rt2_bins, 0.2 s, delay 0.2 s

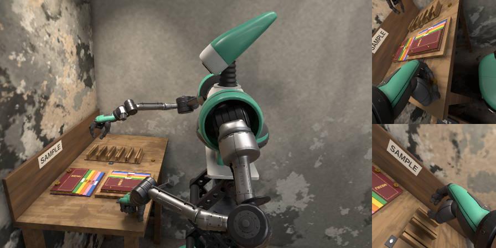R 606 -181 998, 33 6 -94, 93 17 34, 21, tips 15 29 125, 24 65 125, 6 65 125, -10 40 66, -21 39 60. L 321 199 855, 0 -1 -100, -60 80 -1, 7, tips 17 -31 106, 18 -62 107, 6 -43 72, -10 -40 64, -21 -40 57. Base. Camera 144 908 1500, 2 -94 -35, -100 -4 6

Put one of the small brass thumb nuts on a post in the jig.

0 128 128 128 128 128 128 197 128 128 128 128 128 128 128 128 128 128 128 128 128 128 128 128 128 135 129 128 130 255 128 128 128 128 128 128 128 128 127 128 128 127 129 128 127 128 128 128
